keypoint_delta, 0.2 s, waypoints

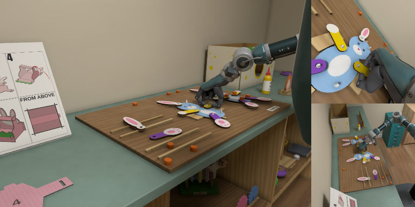R 211 296 910, 2 100 6, -87 -1 50, 12, tips 18 28 107, 17 64 108, 6 45 63, -10 43 56, -22 42 51. Base. Camera 312, 0 30 95, 100 -1 0

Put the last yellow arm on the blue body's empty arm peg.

R500499500503500498496500502t500498500i500501500m500500500r500500500l501499501 B500500500
